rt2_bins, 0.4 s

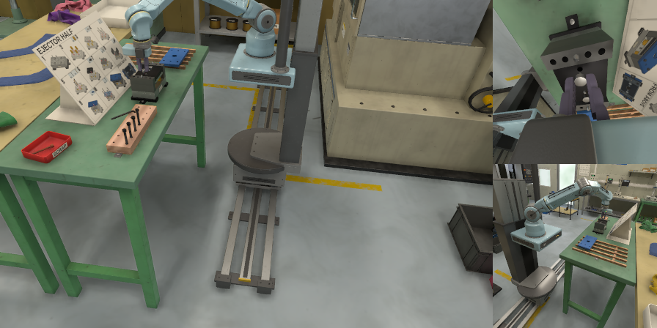R 471 514 949, 1 1 -100, 100 1 1, 16. Base. Camera -108 1834 1597, 9 -77 -63, -99 -15 4

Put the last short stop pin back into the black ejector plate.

0 128 128 119 128 128 128 254 128 128 128
